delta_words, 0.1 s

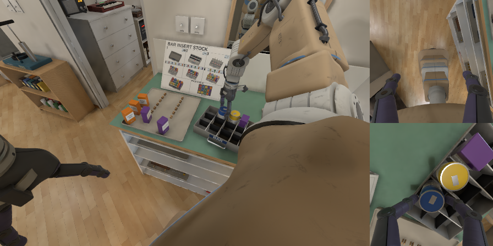R 205 525 562, -1 100 0, 9 0 -100, 54, tips 0 -35 146, 0 35 146. L -219 299 69, 0 100 0, 64 0 77, 126, tips 0 75 146, 0 -74 147. Base. Head -50 48. Camera 609, 0 75 67, 100 0 0

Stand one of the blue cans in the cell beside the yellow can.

R right 0 open 6t500497500i500503500 L right 0 B500500500
